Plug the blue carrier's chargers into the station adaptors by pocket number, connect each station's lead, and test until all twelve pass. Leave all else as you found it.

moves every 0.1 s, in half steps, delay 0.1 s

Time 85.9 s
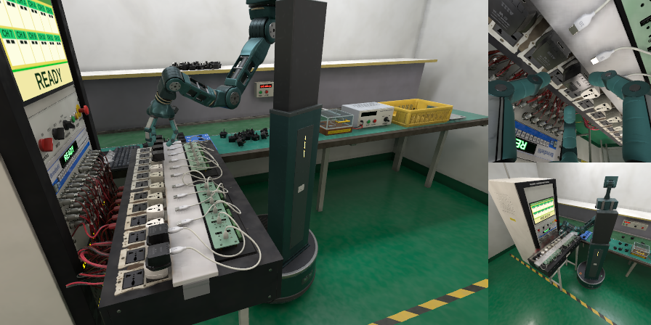C524 R416581485475593472558492419060t500462652i533519652m467519652e484554529

R493486583432562520500
R488484593429570512500
R487484598429574507500
R487482603431576504500
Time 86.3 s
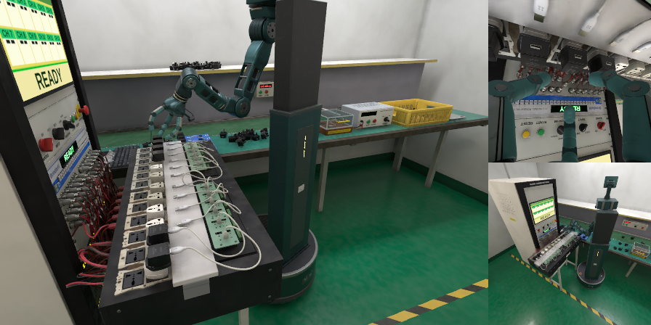C524 R414577503445567450518452414060t500462652i533519652m467519652e494566548

R490482606435578501500
R496484612437580498500
R502488615437582498500
R509490618437584495500
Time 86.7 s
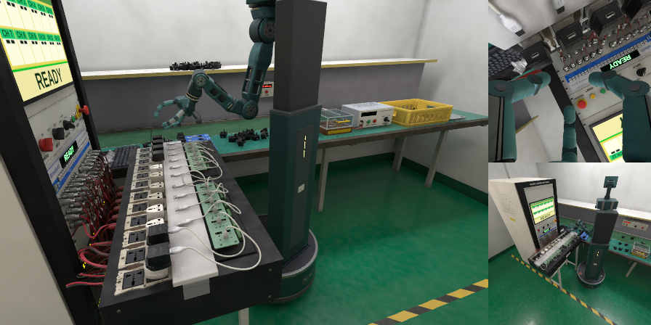C524 R412573527419546464476417449060t500462652i533519652m467519652e504570559

R513494617439584494500
R519498616439582494500
R524500613439582494500
R532502605438584492500
